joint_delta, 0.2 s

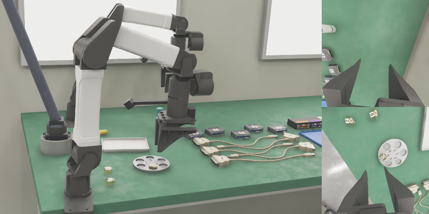R joints 16 3 108 70 88 17, 283 -219 95, -3 3 -100, 3 100 3, 46. L joints 1 24 74 81 90 0, 398 295 126, 1 0 -100, 1 100 0, 75. Camera 44 -1419 583, 19 94 -29, 98 -18 5

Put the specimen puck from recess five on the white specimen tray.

R542497543458503544500
